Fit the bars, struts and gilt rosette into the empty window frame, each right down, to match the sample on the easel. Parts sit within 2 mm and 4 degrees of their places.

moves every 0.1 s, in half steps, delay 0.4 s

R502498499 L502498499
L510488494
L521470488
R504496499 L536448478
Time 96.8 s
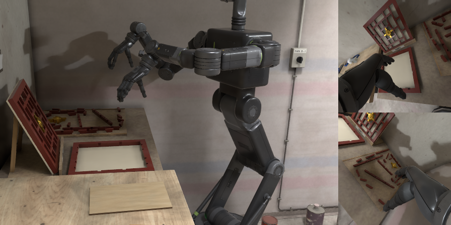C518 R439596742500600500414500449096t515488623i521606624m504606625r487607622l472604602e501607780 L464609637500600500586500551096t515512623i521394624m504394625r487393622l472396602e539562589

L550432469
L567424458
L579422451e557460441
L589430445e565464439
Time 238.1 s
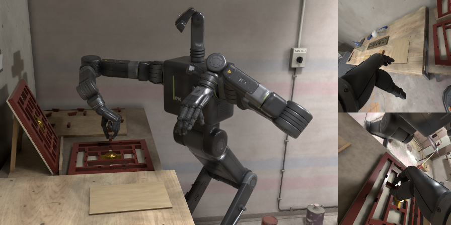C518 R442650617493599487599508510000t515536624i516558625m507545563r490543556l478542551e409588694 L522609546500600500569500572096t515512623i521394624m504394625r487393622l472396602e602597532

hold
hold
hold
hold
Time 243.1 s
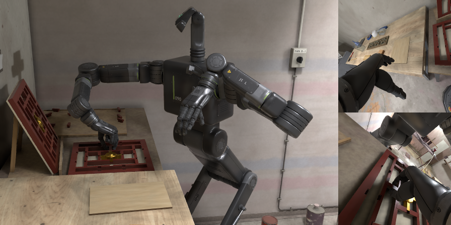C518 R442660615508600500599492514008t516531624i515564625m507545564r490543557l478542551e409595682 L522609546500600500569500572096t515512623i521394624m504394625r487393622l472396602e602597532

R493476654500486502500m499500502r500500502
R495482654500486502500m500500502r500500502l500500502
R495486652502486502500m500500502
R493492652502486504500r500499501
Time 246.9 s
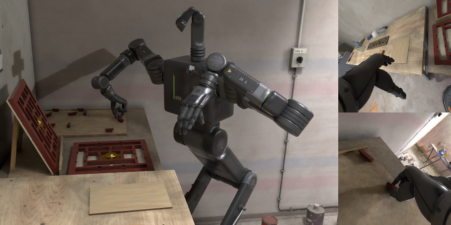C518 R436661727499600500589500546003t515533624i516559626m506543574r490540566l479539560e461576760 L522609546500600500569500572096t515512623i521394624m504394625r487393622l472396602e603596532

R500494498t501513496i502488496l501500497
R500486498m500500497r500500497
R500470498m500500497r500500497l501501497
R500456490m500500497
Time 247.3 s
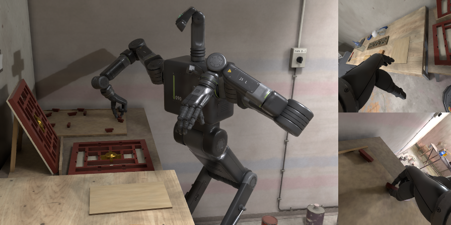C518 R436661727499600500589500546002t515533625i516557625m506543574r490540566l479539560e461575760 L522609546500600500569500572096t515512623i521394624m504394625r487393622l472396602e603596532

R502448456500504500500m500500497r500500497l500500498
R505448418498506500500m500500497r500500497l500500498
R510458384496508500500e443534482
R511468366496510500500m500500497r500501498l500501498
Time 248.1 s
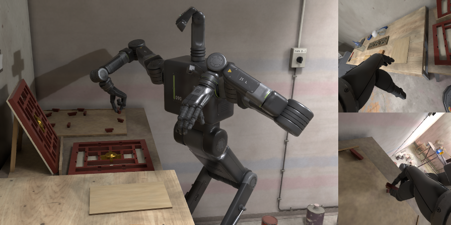C518 R438649714499600499590501543001t515534624i516556625m506544567r491540559l479540553e457577759 L522609546500600500569500572096t515512623i521394624m504394625r487393622l472396602e603596532

R515492351494512500500
R513494351494512500500t502512496r500501499l500501499
R513496351494510500500
R513498353494510500500e432538372
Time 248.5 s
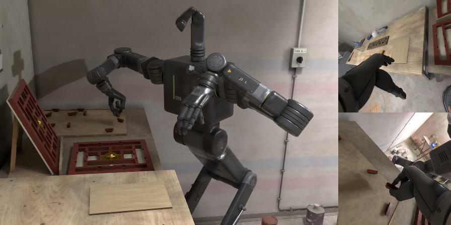C518 R440645687498600496593503537001t515534624i516556625m506544564r490541557l479541552e438586748 L522609546500600500569500572096t515512623i521394624m504394625r487393622l472396602e603596532

R513500353492510502500
R513500353492512502500
R513502355494512502500
R513504353494512502500
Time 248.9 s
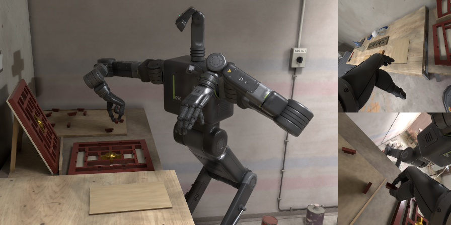C518 R442644659498600494595504531001t515535624i516556625m506545563r490542556l478542551e420597726 L522609546500600500569500572096t515512623i521394624m504394625r487393622l472396602e603596532

R513508353494510502500e489512368
R513510355494510502500
R513514357494510502500
R513518359494512502500
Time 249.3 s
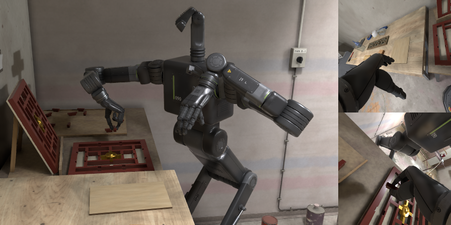C518 R445644631496599491597506524001t515535624i516556625m506545563r490542556l478542551e411603701 L522609546500600500569500572096t515512623i521394624m504394625r487393622l472396602e602596532

R511524370494510502500
R510530386494510504500
R507536424
R503538460496504502500
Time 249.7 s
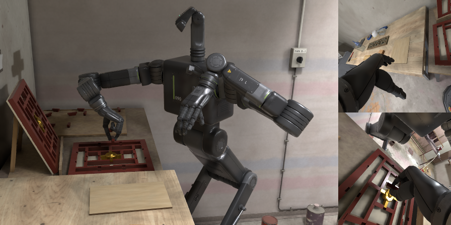C518 R447646603495599489598507517001t515535624i516556625m506545563r490542556l478542551e410605675 L522609546500600500569500572096t515512623i521394624m504394625r487393622l472396602e602596532

R500528486
hold
hold
hold
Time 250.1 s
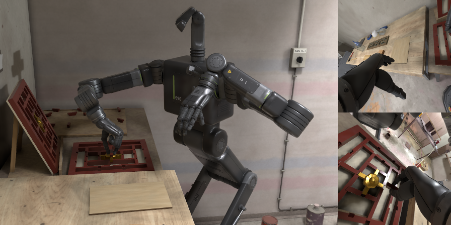C518 R449651581493599487599509511001t515535624i516556625m506545563r490542556l478542551e415608656 L522610545500600500569500572096t515512623i521394624m504394625r487393622l472396602e602596532

hold
hold
R500498504
R500498508
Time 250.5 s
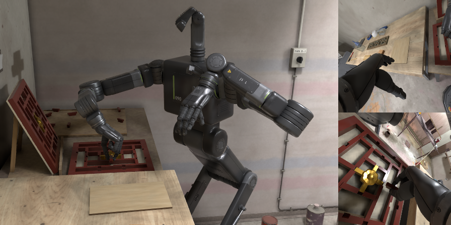C518 R449655579492599486599509510001t515535624i516556625m506545563r490542556l478542551e416610655 L522609546500600500569500572096t515512623i521394624m504394625r487393622l472396602e603596532

hold
hold
hold
hold
hold
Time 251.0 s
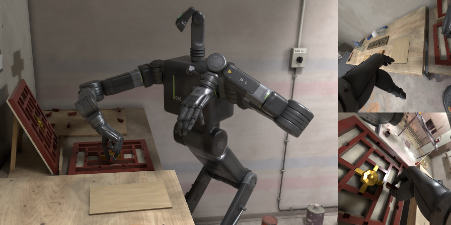C518 R449655580492599486599509510001t515535624i516556625m506545563r490542556l478542551e416610655 L522610546500600500569500572096t515512623i521394624m504394625r487393622l472396602e603596532

hold
R498498502498504502500
R496498502498506502500
R496504504e496494506
R498510504500502500500
R498510506
R498508508504500500500
R500510506510502502500
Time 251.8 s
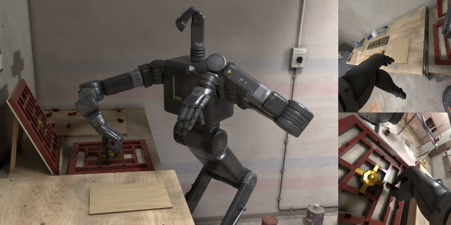C518 R449655580491598485599510508001t515535624i516556625m506545563r490542556l478542551e416610656 L522610546500600500569500572096t515512623i521394624m504394625r487393622l472396602e603596532

R502514500516502503500
R502512498518502503500
R502508498514500502500
R504502502508500502500
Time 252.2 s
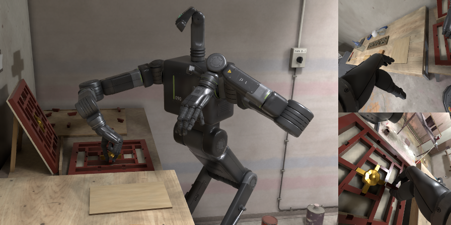C518 R448657580491599486599510507001t515535624i516556625m506545563r490542556l478542551e416610657 L522609546500600500569500572096t515512623i521394624m504394625r487393622l472396602e603596532

R506500504504500500500
R506498504504496494500
R504500502504492488500
R498500500503494482500
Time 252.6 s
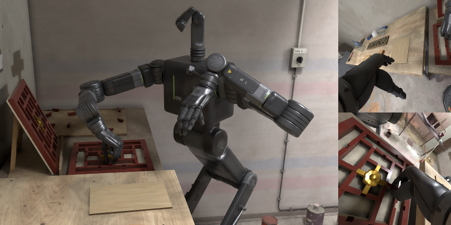C518 R449659580489599497599511507001t515535624i516556625m506545563r490542556l478542551e418609652 L522610545500600500569500572096t515512623i521394624m504394625r487393622l472396602e603596532

R492500500503500478500
R490502502503504480500
R492502502502504486500
R496504502500500492500
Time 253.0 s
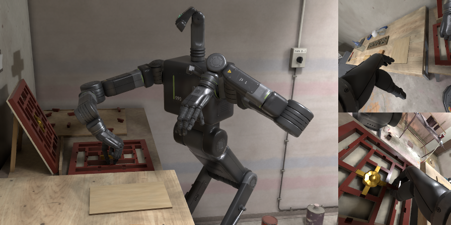C518 R449660580493600499599507510001t515534624i516556625m506545563r490542556l478542551e419610650 L522609546500600500569500572096t515512623i521394624m504394625r487393622l472396602e603596532

R502504504498496494500
R502506504
R500504502500496498500
R500502502500498500500
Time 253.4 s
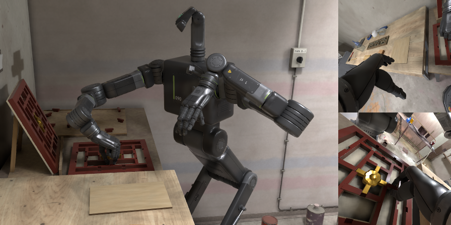C518 R449660580505600502599495509001t515534624i516556625m506545563r490542556l478542551e420613650 L522609546500600500569500572096t515512623i521394624m504394625r487393622l472396602e603596532

hold
hold
Rt501509498i501491497r500501500
R500500502t500503499i500497499
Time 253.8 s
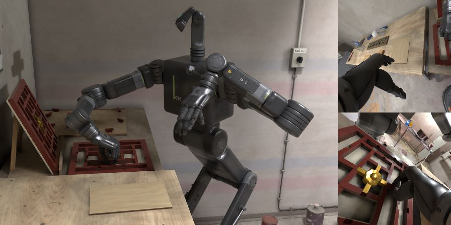C518 R449661580508600501599492511001t515534624i516556625m506545563r490542556l478542551e420614649 L522609546500600500569500572096t515512623i521394624m504394625r487393622l472396602e603596532

R500498502t500499500i500501500r500499500
Rt500499500i500501500r500499500
Rt500498500i500502500
R500494504t500498500i500502500
R498476508t500494500i499507500m500500502r500500501l500499501
R499456518t500492500i499509500m500499505r500498503l501497503
R494446554502498500500t500495500m500499504r500499506l500499504e474478545
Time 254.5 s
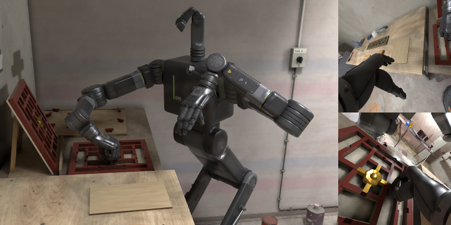C518 R449661580508600501599492512004t515533624i516558626m506545563r490542556l478542551e420614649 L522610546500600500569500572096t515512623i521394624m504394625r487393622l472396602e603596532

R491450592504496502500m500498505r500499504l501498504e463478579
R486460625504496502500m500498504r500500503l500499505e458480608
R487470641504496502500m500499504r500500502e464486621
R487478649506496502500r500500502l500501503e472486629
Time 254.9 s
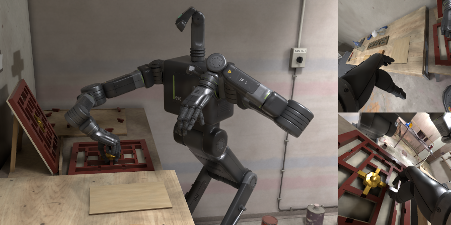C518 R449656582508600501599492512014t515526624i515566626m506544567r490540558l478540553e419612650 L522610545500600500569500572096t515512623i521394624m504394625r487393622l472396602e603596532

R487482649508494502500m500501502r500500502l501500502
R487484649508494502500r500500502
R487486649506494502500m500501502r500500502
R487490649506494502500
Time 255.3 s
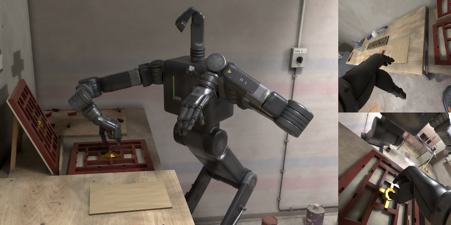C518 R446649606506600503599494514015t515525624i515568626m506542571r490540563l478539558e412608669 L522609546500600500570500572096t515512623i521394624m504394625r487393622l472396602e602596532

R487492649508496502500
R487492649508496502500
R487494651508494502500
R487496649506494502500
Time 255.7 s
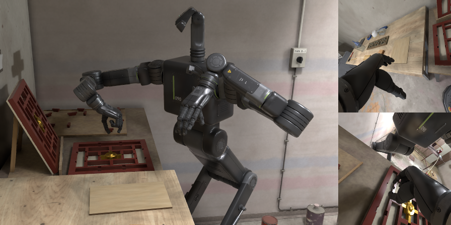C518 R444646634504600507598495518015t515525624i515568626m507543573r490540565l479539560e410605694 L522609546500600500569500572096t515512623i521394624m504394625r487393622l472396602e602596532

R485498649506494502500
R485498647506494502500
R487500649508494504500
R487500647508494504500e603444594
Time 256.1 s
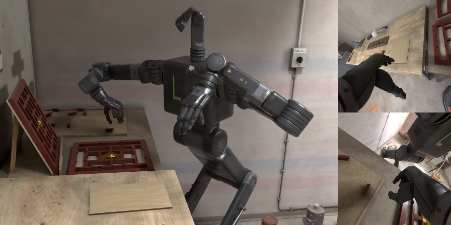C518 R441645663502599511598496521015t515525624i515568626m507543574r490540566l479539560e417600721 L522609546500600500569500572096t515512623i521394624m504394625r487393622l472396602e602596532

R487502647e609444580
R487504647506496502500e606430562
R487506647508494504500e595400537
R485506647508494504500e583398517
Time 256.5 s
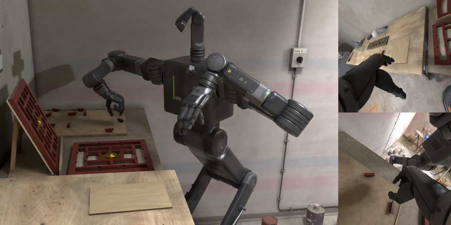C518 R438645691499599515597498524015t515525624i515568626m507543574r490540566l479539560e433589744 L522609546500600500569500572096t515512623i521394624m504394625r487393622l472396602e602596532

R483506647508494504500
R483510645506494504500
R485516643506494504500
R486522631506494504500
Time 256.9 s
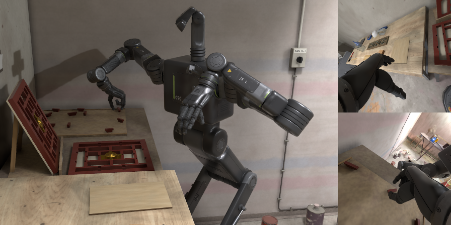C518 R436647720497598518596498527015t515525624i515568626m507543574r490540566l479539560e454575756 L522609546500600500569500572096t515512623i521394624m504394625r487393622l472396602e603596532

R490526608
R492530568504496502500
R495532536
R496522510
